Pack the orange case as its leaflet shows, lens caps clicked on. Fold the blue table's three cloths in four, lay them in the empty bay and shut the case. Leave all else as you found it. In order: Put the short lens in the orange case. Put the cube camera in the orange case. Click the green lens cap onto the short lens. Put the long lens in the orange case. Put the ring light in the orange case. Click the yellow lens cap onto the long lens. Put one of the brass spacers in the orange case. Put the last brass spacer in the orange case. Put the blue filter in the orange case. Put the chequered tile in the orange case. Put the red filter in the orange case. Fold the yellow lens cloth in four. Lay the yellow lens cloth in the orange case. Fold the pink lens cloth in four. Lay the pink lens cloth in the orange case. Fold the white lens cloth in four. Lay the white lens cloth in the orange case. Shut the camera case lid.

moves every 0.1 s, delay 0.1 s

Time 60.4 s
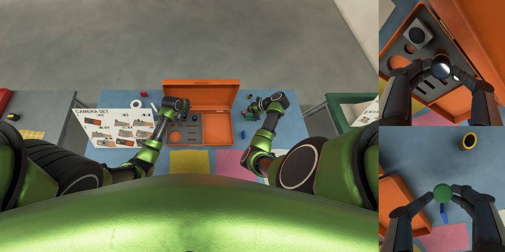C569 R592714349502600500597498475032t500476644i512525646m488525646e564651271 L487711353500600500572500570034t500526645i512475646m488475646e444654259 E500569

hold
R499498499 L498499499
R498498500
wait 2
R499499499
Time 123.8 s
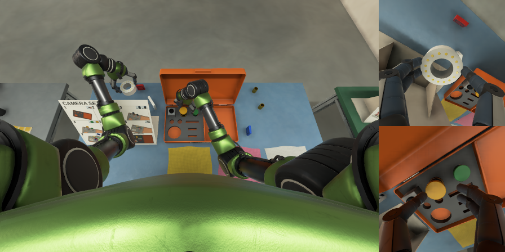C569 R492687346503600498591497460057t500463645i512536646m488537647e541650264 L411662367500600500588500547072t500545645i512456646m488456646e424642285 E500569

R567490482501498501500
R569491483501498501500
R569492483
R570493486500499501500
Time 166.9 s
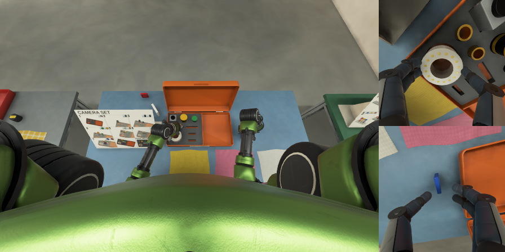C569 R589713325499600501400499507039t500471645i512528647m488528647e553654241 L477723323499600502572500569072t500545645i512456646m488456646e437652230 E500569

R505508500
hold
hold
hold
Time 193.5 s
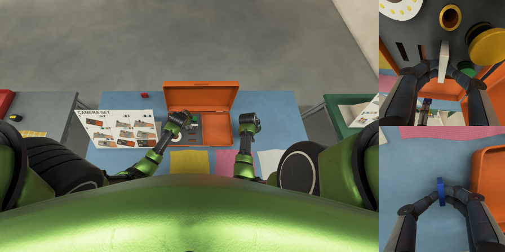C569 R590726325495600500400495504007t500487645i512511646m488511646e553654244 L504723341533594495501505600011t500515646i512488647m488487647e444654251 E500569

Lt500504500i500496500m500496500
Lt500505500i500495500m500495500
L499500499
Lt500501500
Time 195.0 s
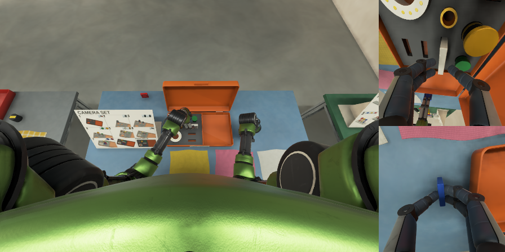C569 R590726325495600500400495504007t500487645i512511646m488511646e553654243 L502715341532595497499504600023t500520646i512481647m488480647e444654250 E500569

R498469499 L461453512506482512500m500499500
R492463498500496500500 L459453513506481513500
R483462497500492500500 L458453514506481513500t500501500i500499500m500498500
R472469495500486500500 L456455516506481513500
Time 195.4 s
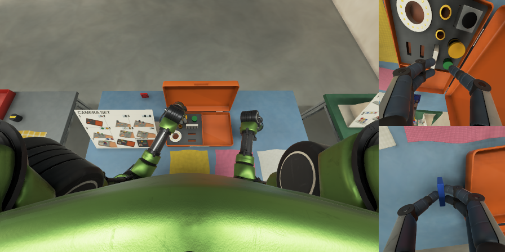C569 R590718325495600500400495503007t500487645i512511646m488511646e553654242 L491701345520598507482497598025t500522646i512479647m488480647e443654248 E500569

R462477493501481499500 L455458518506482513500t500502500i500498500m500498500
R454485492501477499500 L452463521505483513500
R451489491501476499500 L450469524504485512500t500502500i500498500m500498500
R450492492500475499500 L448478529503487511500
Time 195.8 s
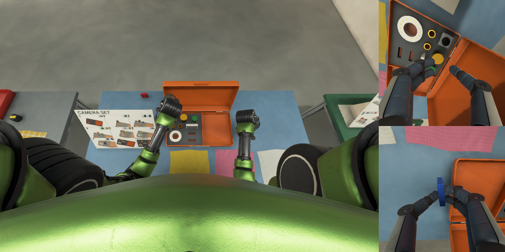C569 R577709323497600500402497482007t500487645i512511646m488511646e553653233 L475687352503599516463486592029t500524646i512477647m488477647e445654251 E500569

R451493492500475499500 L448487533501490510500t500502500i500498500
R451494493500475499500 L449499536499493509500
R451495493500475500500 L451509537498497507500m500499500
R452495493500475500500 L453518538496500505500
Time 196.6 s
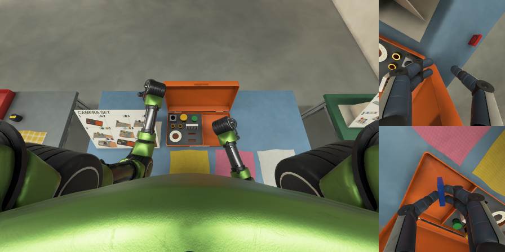C569 R548706320500600499425499434007t500487645i512511646m488511646e563651227 L445690375487599511457485589035t500526645i512475646m488475646e447652270 E500569

R455500495498475501500 L459529540492507507500t500502500
R456501496498475501500 L459528541491508509500t500501500i500499500m500499500
R457502496498475502500 L460528541490509510500t500502500i500499500m500499500
R457502496498476502500 L461527542489510512500t500501500i500499500
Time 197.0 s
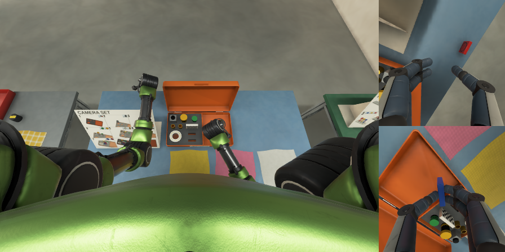C569 R534706319501600497445497416007t500487645i512511646m488511646e566652231 L432700388481598503465491593038t500528645i512473647m488473647e446648285 E500569

R457503496498476502500 L462528541489510513500i500499500m500499500
R458503497498476502500 L467529537490511513500
R458504497497475501500 L474530531493512510500
R458504497497475501500 L483527521496511507500
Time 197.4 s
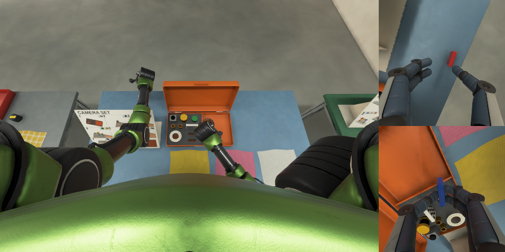C569 R522707318500600495466495406007t500487645i512511646m488511646e567652234 L422708399469595494474498596039t500529645i512473647m488473647e444641300 E500569

R459505496497476501500 L491522511498509504500
R464510496498479502500 L496514504
R471515496498482502500
R481519497
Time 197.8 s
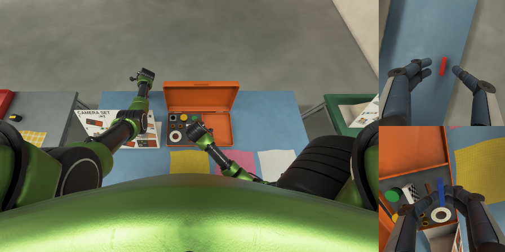C569 R508710317502600492494492401007t500487645i512511646m488511646e564653240 L417716404462592493484501599039t500529645i512472647m488472647e443634309 E500569

R490520498 L501500499
R496518499
R499514500
R500509499
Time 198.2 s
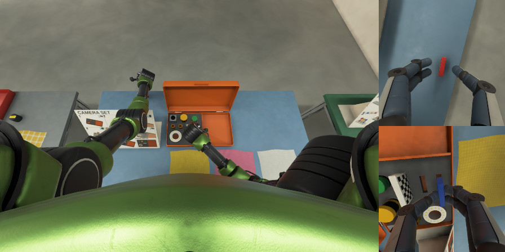C569 R505715317501600491501491400007t500487645i512511646m488511646e563654241 L417716404462592494485500599039t500529645i512472647m488472647e443634309 E500569

hold
hold
R501500499
hold
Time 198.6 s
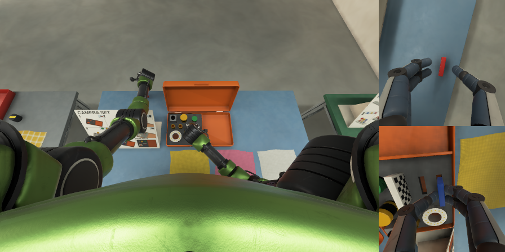C569 R504717316501600491501491400007t500487645i512511646m488511646e563654241 L417716404462592494485500599039t500529645i512472647m488472647e443634309 E500569

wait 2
R500500499501499500500
R501501499
R501502498502499500500
R501503498502500500500
R501503498502500500500
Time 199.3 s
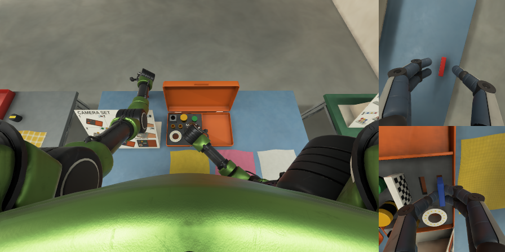C569 R505718317501600492502492400007t500487645i512511646m488511646e564654241 L417716404462592494485500599039t500529645i512472647m488472647e443634309 E500569

R501504499502500500500
R501503499502500500500
R501503499502500500500
hold
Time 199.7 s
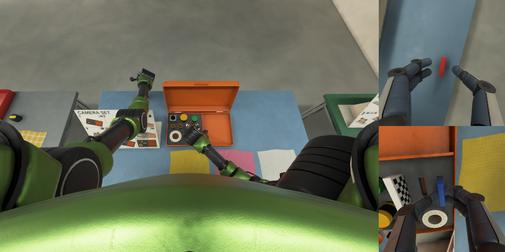C569 R505719317501600494502494400007t500487645i512511646m488511646e564654240 L417716404462592494485500599039t500529645i512472647m488472647e443634309 E500569

hold
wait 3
R500500499
R500501499
R500502499
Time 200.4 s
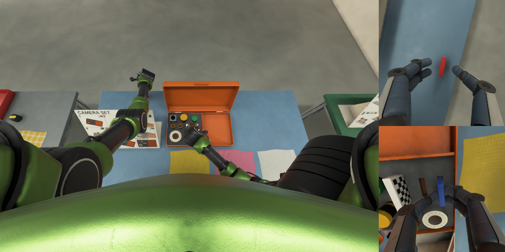C569 R505720316501600495502495400007t500487645i512511646m488511646e565653240 L417716404462592494485500599039t500529645i512472647m488472647e443634309 E500569

R501503499
R501503499
R501503499
hold
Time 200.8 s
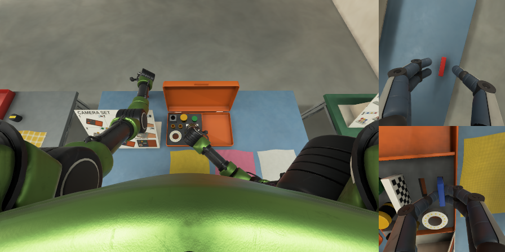C569 R505720317501600495502495400007t500487645i512511646m488511646e564653240 L417716404462592494485500599039t500529645i512472647m488472647e443634309 E500569

R500501499
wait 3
R500500499
R500501499
R500503499
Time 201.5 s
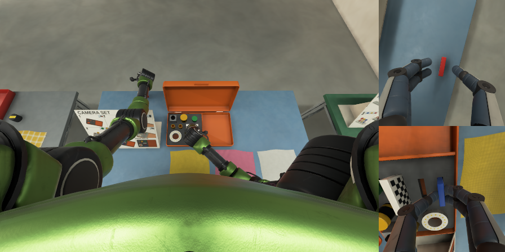C569 R505721316501600495502495400007t500487645i512511646m488511646e564653240 L417716404462592494485500599039t500529645i512472647m488472647e443634309 E500569

R500504499
R500505499
R500505499
R501504499
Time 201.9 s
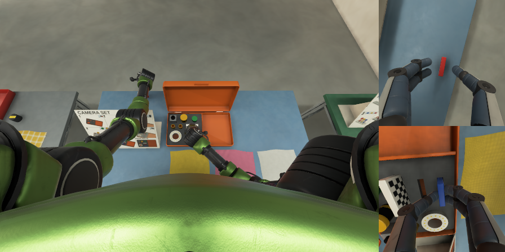C569 R505722316501600495502495400007t500487645i512511646m488511646e564654240 L417716404462592494485500599039t500529645i512472647m488472647e443634309 E500569

R501503499
hold
hold
hold
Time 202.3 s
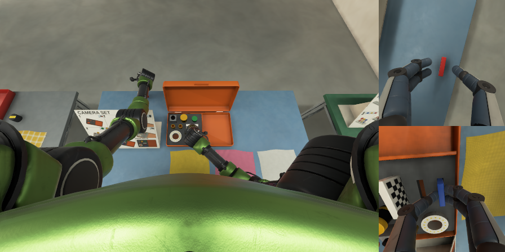C569 R505724316501600495502495400007t500487645i512511646m488511646e564654240 L417716404462592494485500599039t500529645i512472647m488472647e443634309 E500569

Rt500511495i500491496m500491496
Rt500504499i500497499m500497499
Rt500499500i500501500m500501500
Rt500498500i500502500m500502500
Rt500497500i500503500m500503500
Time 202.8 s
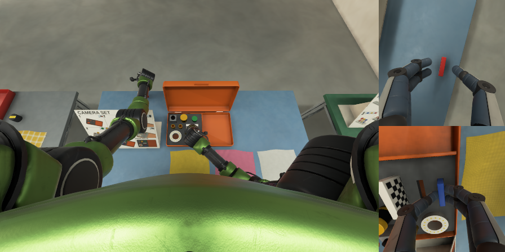C569 R505724316501600495502495400010t500485645i512513646m488513647e564654240 L417716404462592494485500599039t500529645i512472647m488472647e443634309 E500569

Rt500496500i500504500m500504500
Rt500495500i500505500m500505500
Rt500497500
Ri500503500m500503500
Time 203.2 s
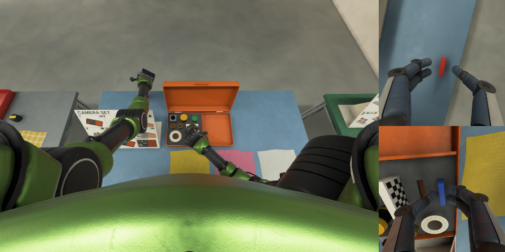C569 R505724316501600495502495400020t500480645i512517646m488517646e564654240 L417716404462592494485500599039t500529645i512472647m488472647e443634309 E500569

hold
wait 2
R500495499 L500501499500501499500
R500489498 L500504499500502499500t500499500i500501500m500501500
R501481498 L500507499500503498500t500496499i500504499m500504499
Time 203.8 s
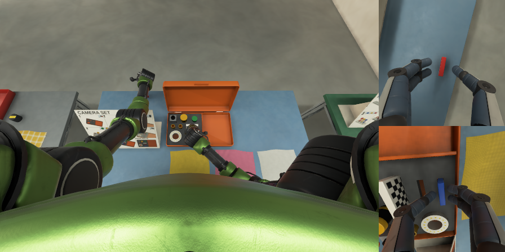C569 R505723317501600495502495400021t500480645i512519646m488519647e564654240 L417717404463593494485500599039t500529645i512472647m488472647e443634309 E500569

R505475499500501500500t500498500i500502500m500502500 L500510499500504497500t500497500i500503500m500503500
R518474499501503500500 L500511500500504497500t500496499i500504499m500504499
R533478500501507500500t500497500i500503500m500503500 L500512500500504497500t500498500i500502500m500502500
R548484499501509500500 L500512500500504497500t500496499i500503499m500503499
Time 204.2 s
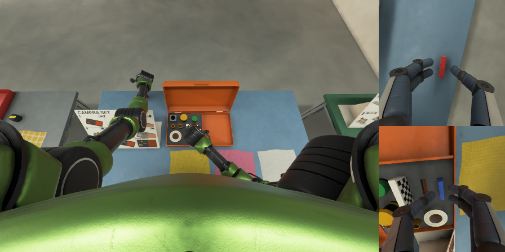C569 R508716316501600495500495400025t500479645i512520646m488520647e565653239 L417720405465594495489501599032t500525645i512476646m488476646e442633310 E500569

R557490500501511500500t500496500i500503500m500503500 L500512499500504498500t500499501i500502501m500502501
R562494500502512500500t500497500m500503500 L500512499t500498500i500502500m500502500
R563496500502513500500t500496500i500504500m500504500 L500512499500503499500t500494499i500505499m500505499
R563497500502513499500i500503500 L500510499t500498500i500502500m500502500
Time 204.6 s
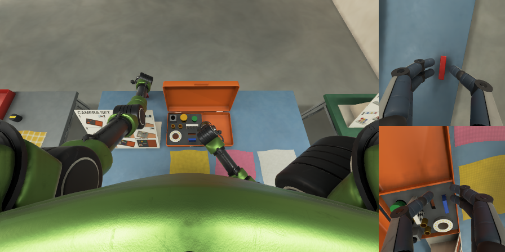C569 R527713317500600496487496401033t500474645i512524646m488524647e569651227 L417725405467594496493502600025t500521645i512479646m488479646e441630313 E500569

R563497499502513499500t500497500i500504500m500504500 L500508499t500495499i500504499m500504499
R564497499502513499500 L500504499500501500500t500503501i500498501m500498501
R564497500502513499500t500497500i500503500m500503500 L500501499
R564497500502513499500 Lt500503501m500498501
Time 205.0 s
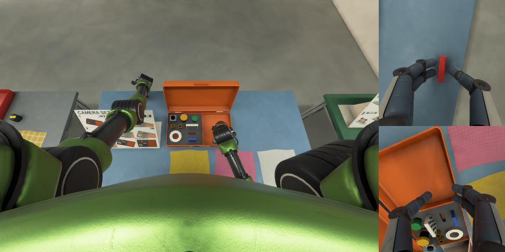C569 R544712317499600498475498403039t500472645i512527647m488528647e565649219 L417727405467594497494502600022t500520645i512481646m488481646e441628316 E500569

R563497500502513499500t500497500i500503500m500503500 Li500499500
R555497499502511499500i500502500m500502500
R544497499501509499500
R528498499
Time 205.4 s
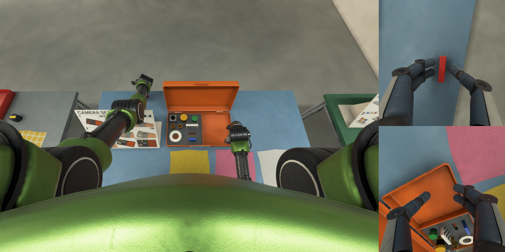C569 R563711317499600499462499407044t500469645i512530647m488530647e555648215 L417727405467594497495502600026t500522645i512479647m488479647e441628316 E500569

hold
hold
hold
hold
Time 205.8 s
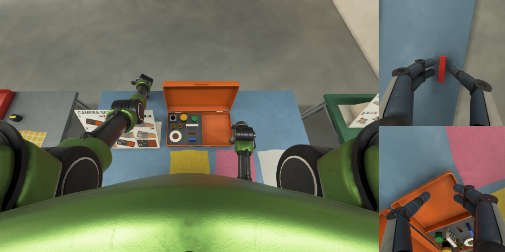C569 R568711317500600500459500409045t500468645i512530647m488530647e551648215 L417727405467594497495502600026t500522645i512479646m488479647e441628316 E500569

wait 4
L500498498
hold
hold
hold
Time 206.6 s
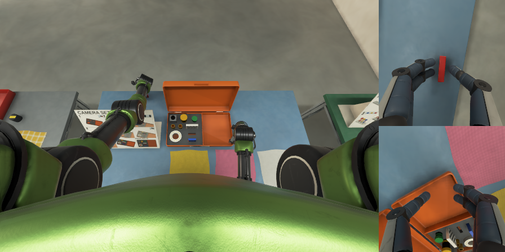C569 R568711317500600500459500409045t500468645i512530647m488530647e551648215 L417727405467594497495502600026t500522645i512479646m488479647e441628316 E500569

hold
Lt500495500i500505500m500505500
hold
Lt500495500i500505500m500506500
Lt500495500i500505500m500506500
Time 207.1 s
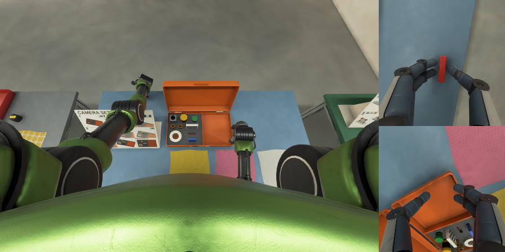C569 R568711317500600500459500409045t500468645i512530647m488530647e551648215 L417727405467594497495502600018t500518645i512483647m488483647e441628316 E500569

Lt500495500i500505500m500506500
Lt500495500i500505500m500506500
Lt500499500i500505500m500503500
Lt500497498i500502499m500503498
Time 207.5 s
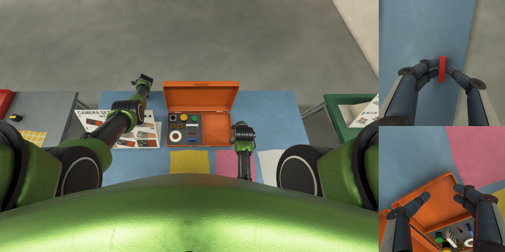C569 R568711317500600500459500409045t500468645i512530647m488530647e551648215 L417727405467594497495502600009t500514646i512488647m488488648e441628316 E500569

Lt500491496i500506497m500508496
Lt500484493i500510495m500511495
Lt500484493i500511495m500512495
hold
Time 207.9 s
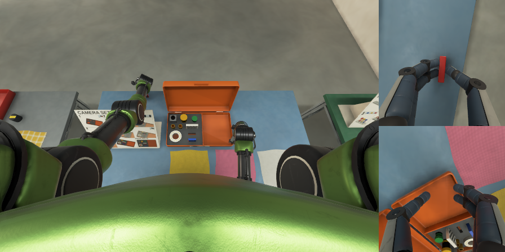C569 R568711317500600500459500409045t500468645i512530647m488530647e551648215 L417727405467594497495502600007t500512645i512488646m488489646e441628316 E500569

Lm500513495
hold
hold
L500494498500499500500
L501489498500498500500
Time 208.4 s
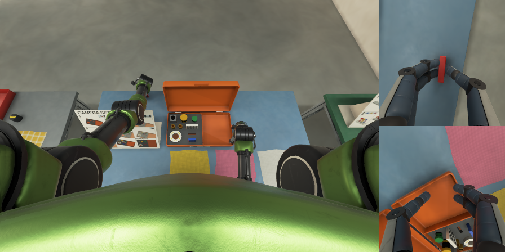C569 R568711317500600500459500409045t500468645i512530647m488530647e551648215 L417727405467594496495502600007t500512645i512488646m488489647e441629315 E500569

L502480496501496500500
L504472494501493499500
L509466484503490498500
L515461475504486496500
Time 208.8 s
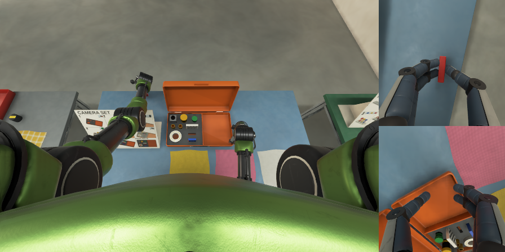C569 R568711317500600500459500409045t500468645i512530647m488530647e551648215 L417721404468595496490501599007t500512645i512488646m488489647e441633310 E500569

L521460465506484495500
L525459459507482494500
L528460456508481494500
L530462455508482494500
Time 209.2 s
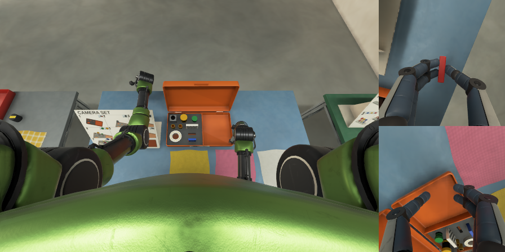C569 R568711317500600500459500409045t500468645i512530647m488530647e551648215 L425708393475597498471495596007t500512645i512488646m488489647e444645291 E500569

L532464455507483496500
L535467455506485498500
L538471455505487501500
L541475456504490503500
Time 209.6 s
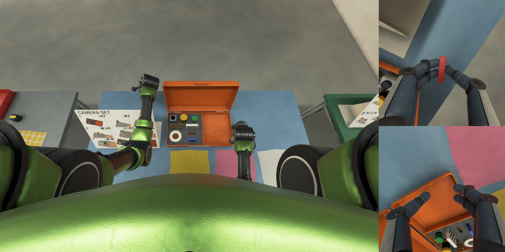C569 R568711317500600500459500409045t500468645i512530647m488530647e551648216 L434698381478598501457489589007t500512645i512488646m488489647e446650280 E500569

L543479456503493505500
L546482457502495507500
L548486458500498509500
L550490459499500510500
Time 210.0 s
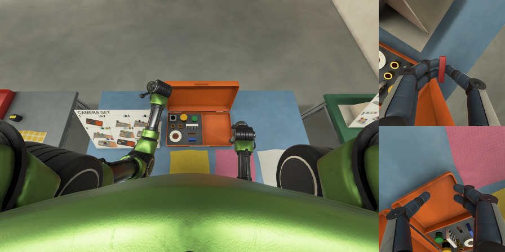C569 R568711317500600500459500409045t500468645i512530647m488530647e551648216 L447691368473596503451483585007t500512645i512488646m488489647e449653269 E500569

L551494460497503509500
L552498461496506508500
L552501462495509506500
L553505463494511504500
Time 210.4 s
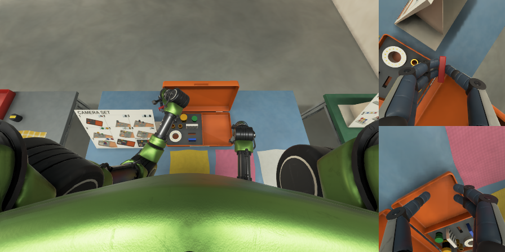C569 R568711318500600500459500409045t500468645i512530647m488530647e551648216 L463690355464593502456481587007t500512645i512488646m488489647e451653264 E500569

L553508463493513502500
L553511464492514500500
L552514465490516499500
L552516466489518497500
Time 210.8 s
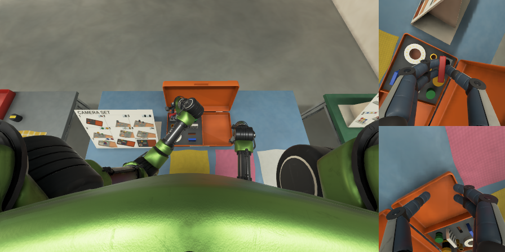C569 R568711317500600500459500409045t500468645i512530647m488530647e551648216 L481693343461592500471487595007t500512645i512488646m488489647e452654261 E500569

L552517467489519496500
L551518468489519496500
L547522471490517496500
L541525474491515496500
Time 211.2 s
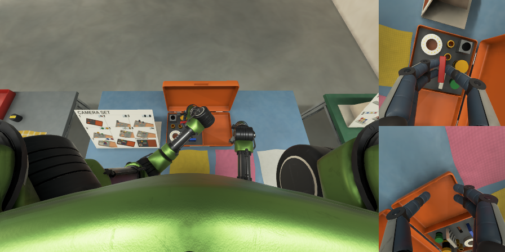C569 R568711317500600500459500409045t500468645i512530647m488530647e551648216 L497699333464593497490499600007t500512645i512488646m488489647e454653260 E500569

L529530482494510497500
L517533489496506498500
L507533494
L502530497
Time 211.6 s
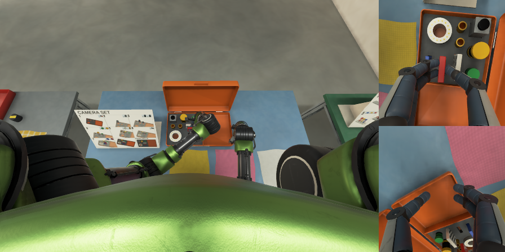C569 R568711318500600500459500409045t500468645i512530647m488530647e551648216 L504707329465594495499505600007t500512645i512488646m488489647e456653260 E500569

L500526498
L499522499
L499518499
L499514499
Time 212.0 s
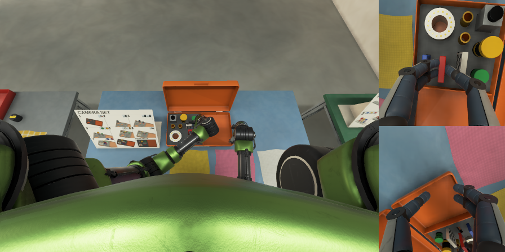C569 R568711317500600500459500409045t500468645i512530647m488530647e551648216 L505715328465594494499506600007t500512645i512488646m488489647e457653261 E500569

hold
L500504499
hold
hold
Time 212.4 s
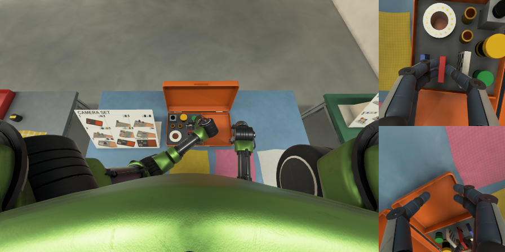C569 R568711318500600500459500409045t500468645i512530647m488530647e551648216 L505718328466594495499506600007t500512645i512488646m488489647e457653261 E500569

hold
hold
Lt500486494i500512495
L499500500
hold
hold
L499500499
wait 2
L499500499
L499501499
L499503499
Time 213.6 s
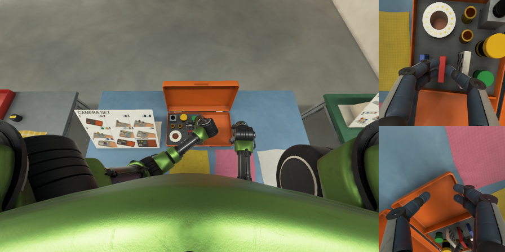C569 R568711318500600500459500409045t500468645i512530647m488530647e551648216 L505719329466594495499506600007t500512645i512488646m488489647e457653261 E500569

L500504499
L500504499
L500504499
L500503499
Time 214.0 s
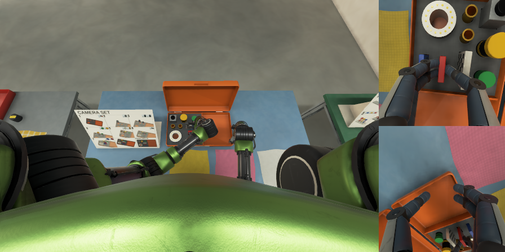C569 R568711318500600500459500409045t500468645i512530647m488530647e551648216 L505720329466594495499506600007t500512645i512488646m488489647e457653261 E500569

L500503499
hold
hold
hold
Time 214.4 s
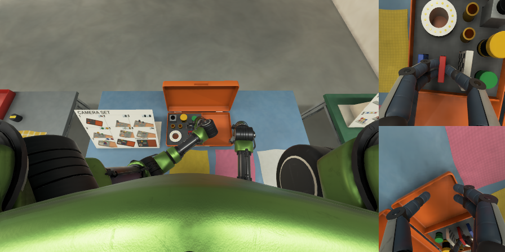C569 R568711318500600500459500409045t500468645i512530647m488530647e551648216 L505721328466594495499506600007t500512645i512488646m488489647e457653261 E500569

hold
L499500499
L499501499
L499502499
L500502500
L500502500
L500502500
